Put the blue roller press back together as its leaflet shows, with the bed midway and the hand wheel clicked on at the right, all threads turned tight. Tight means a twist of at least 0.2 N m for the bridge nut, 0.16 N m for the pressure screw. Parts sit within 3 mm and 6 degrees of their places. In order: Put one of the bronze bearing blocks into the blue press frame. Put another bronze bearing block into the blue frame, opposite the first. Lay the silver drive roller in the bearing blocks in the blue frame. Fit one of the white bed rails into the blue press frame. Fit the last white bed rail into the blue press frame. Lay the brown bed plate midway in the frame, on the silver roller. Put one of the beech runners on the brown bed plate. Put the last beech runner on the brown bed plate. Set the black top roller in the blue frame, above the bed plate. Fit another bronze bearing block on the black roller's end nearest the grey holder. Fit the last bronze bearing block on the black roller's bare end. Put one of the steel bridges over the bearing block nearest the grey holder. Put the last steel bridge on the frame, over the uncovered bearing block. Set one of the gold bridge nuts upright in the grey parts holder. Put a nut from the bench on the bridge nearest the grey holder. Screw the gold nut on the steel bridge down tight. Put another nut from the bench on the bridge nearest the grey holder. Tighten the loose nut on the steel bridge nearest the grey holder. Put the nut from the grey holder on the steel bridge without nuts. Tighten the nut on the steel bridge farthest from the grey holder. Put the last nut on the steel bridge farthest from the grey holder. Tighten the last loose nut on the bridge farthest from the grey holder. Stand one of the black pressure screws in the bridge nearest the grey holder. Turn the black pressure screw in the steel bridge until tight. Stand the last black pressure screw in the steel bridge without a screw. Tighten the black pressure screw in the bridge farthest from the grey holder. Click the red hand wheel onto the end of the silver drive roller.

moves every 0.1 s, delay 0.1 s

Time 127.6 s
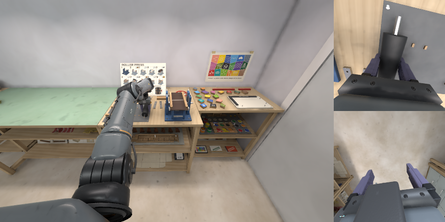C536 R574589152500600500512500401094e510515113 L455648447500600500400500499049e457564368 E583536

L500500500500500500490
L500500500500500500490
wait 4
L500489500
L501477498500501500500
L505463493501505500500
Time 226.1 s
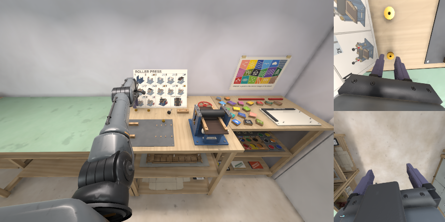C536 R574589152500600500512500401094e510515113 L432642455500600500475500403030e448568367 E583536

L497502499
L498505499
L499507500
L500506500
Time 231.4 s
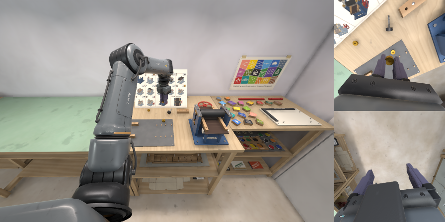C536 R574588152500600500512500401094e510515113 L497611426500600500574500433023e467524351 E583536

L537487484500483499500
L536487485500483499500
L536487485500482500500
L536487485499482500500
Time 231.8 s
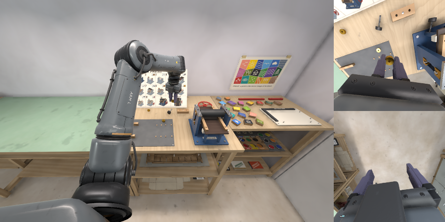C536 R574588152500600500512500401094e510515113 L513605419500600500590500455023e473522349 E583536

L537486484499482500500
L537486484500483500500
L537486485500483500500
L538486484500484500500
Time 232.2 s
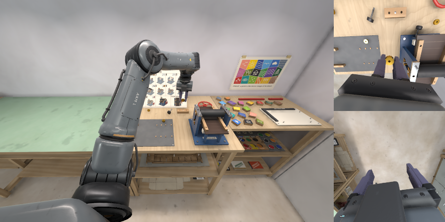C536 R574588152500600500512500401094e510515113 L531599411500600500599500485023e484522345 E583536

L540486482500486500500
L536491484500490500500
L529496488500495499500
L517503493
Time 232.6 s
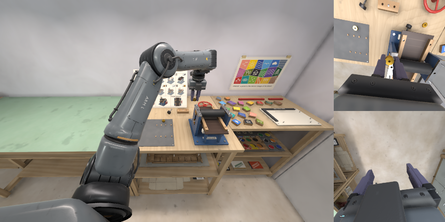C536 R574588152500600500512500401094e510515113 L545595405500600500600500500023e493523342 E583536

L507510497
L501510500
L500504500500500500500
L500500500
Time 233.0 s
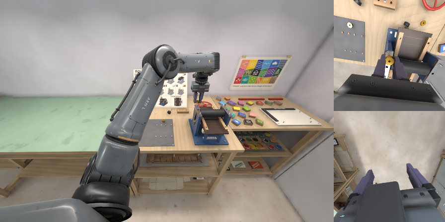C536 R574588152500600500512500401094e510515113 L548598404501600500600499501023e495524343 E583536

hold
hold
L500503500
L500505499500500501500
L499506499
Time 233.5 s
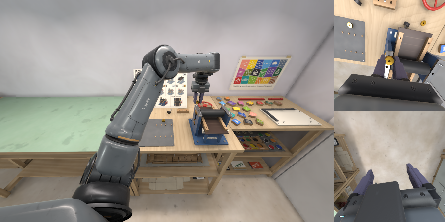C536 R574588152500600500512500401094e510515113 L548598404500600500600500501023e495525343 E583536

L500504500
L500504500
L500504500
hold
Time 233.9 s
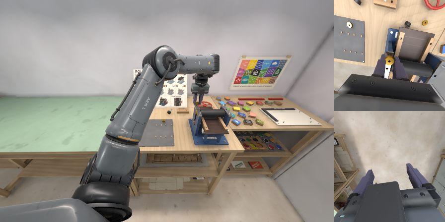C536 R574588152500600500512500401094e510515113 L548600403499600500600501501023e495525343 E583536

hold
hold
L500504500
L500507500500504500500
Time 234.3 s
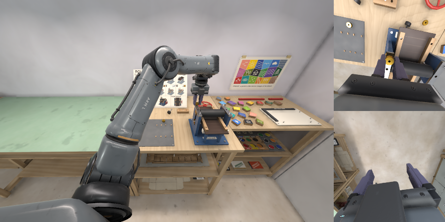C536 R574588152500600500512500401094e510515113 L548601403500600500600500501023e495525344 E583536

L500505500500523500500
L500502500500543500500
L499502500500552500500
L499502500500555500500
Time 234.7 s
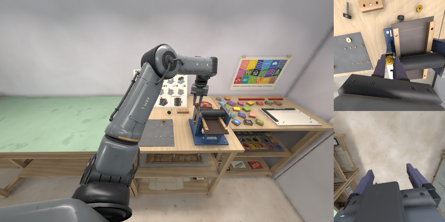C536 R574588152500600500512500401094e510515113 L548602403500600500591500458023e494524343 E583536

L499502500500555500500
L500501500500555500500
L500501500500555500500
L499501500500554500500e502497496
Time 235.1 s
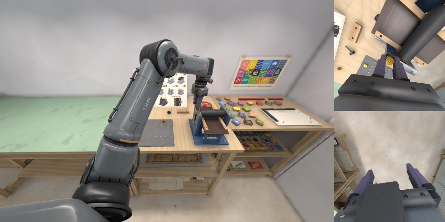C536 R574588152500600500512500401094e510515113 L548602403500600500529500404023e495520339 E583536

L499501500500554500500
L499501500500554500500e501500501
L500501500500554501500e500502503
L500501500500554500510
